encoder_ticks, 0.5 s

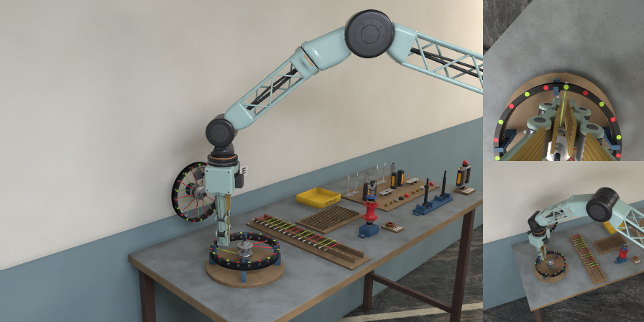R joints 1 65 65 0 50 3, 1029 -21 95, 1 0 -100, -8 -100 0, 8. Torso joints 260. Base. Camera 802 1319 733, 12 -95 -28, -99 -12 0
2061,2788,2787,2046,2613,2087,8,260,0,0,2048

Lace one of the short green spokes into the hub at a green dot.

2062,2807,2775,2048,2612,2085,9,260,0,0,2048
